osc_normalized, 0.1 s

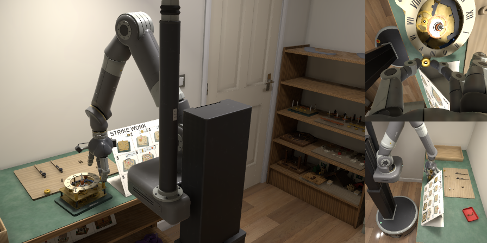R 439 115 118, 0 0 -100, 97 -25 0, 20, tips 0 -23 176, 30 115 166, 0 20 178, -30 115 166. Base. Camera -746 699 842, 71 -61 -35, -65 -76 3

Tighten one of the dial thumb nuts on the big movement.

[0.000, 0.000, 0.000, 0.000, 0.000, 0.000, 0.92, 0.000, 0.000, 0.000, 0.000, 0.000, 0.000, 0.000, 0.000, 0.000, 0.000, 0.000, 0.000, 0.000, 0.000, 0.000]
